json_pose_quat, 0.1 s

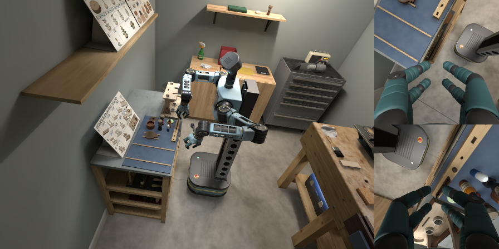R 357 53 131, 5 -10 -99, 88 47 0, 18, tips 19 -17 131, 19 17 131, -19 17 131, -19 -17 131. L 263 422 218, 24 -26 -93, -87 -48 -9, 21, tips 19 18 131, 19 -19 131, -19 -19 131, -19 18 131. Base. Camera 288 1273 1155, 1 -74 -67, -99 -11 11
{"right": {"position": [0.357, 0.053, 0.131], "rotation": [0.048, 0.512, 0.857, -0.029], "gripper": 0.018, "thumb": [0.019, -0.017, 0.131], "index": [0.019, 0.017, 0.131], "middle": [-0.019, 0.017, 0.131], "ring": [-0.019, -0.017, 0.131]}, "left": {"position": [0.263, 0.422, 0.218], "rotation": [0.049, 0.842, -0.508, 0.174], "gripper": 0.021, "thumb": [0.019, 0.018, 0.131], "index": [0.019, -0.019, 0.131], "middle": [-0.019, -0.019, 0.131], "ring": [-0.019, 0.018, 0.131]}, "base": [0.000, 0.000, 0.000]}

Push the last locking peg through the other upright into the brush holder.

{"right": {"position": [0.365, 0.091, 0.106], "rotation": [0.058, 0.367, 0.928, -0.022], "thumb": [0.019, -0.016, 0.131], "middle": [-0.019, 0.016, 0.131], "ring": [-0.019, -0.017, 0.132]}, "left": {"rotation": [0.050, 0.842, -0.508, 0.174], "thumb": [0.019, 0.019, 0.132]}}
